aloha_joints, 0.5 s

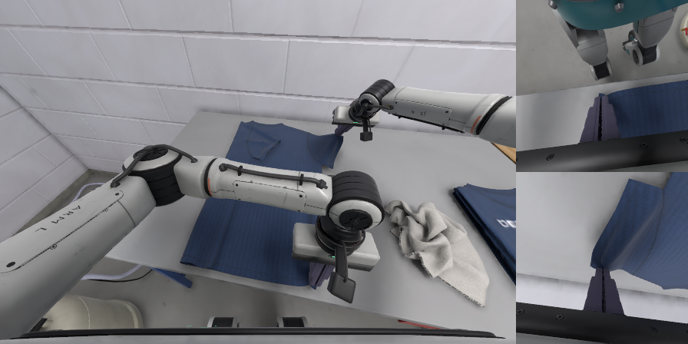R joints 94 37 -109 64 -105 49 -133, 731 -326 882, 57 -9 -81, 16 99 0, 2. L joints 75 -10 -88 98 84 -93 98, 230 -130 841, -17 -2 -99, 17 98 -5, 2. Torso joints 322. Base. Head 0 48. Camera 149 0 1289, 67 0 -74, 0 -100 0
[1.303, -0.178, -1.539, 1.707, 1.474, -1.616, 1.703, 0.02, 1.645, 0.637, -1.909, 1.116, -1.839, 0.858, -2.320, 0.01, 0.322, 0.000, 0.000, 0.000, -0.001, 0.839]

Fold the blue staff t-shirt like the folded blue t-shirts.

[1.307, -0.060, -1.483, 1.854, 1.475, -1.593, 1.713, 0.01, 1.714, 0.597, -1.879, 1.157, -1.835, 0.917, -2.314, 0.02, 0.322, 0.000, 0.000, 0.000, -0.001, 0.840]
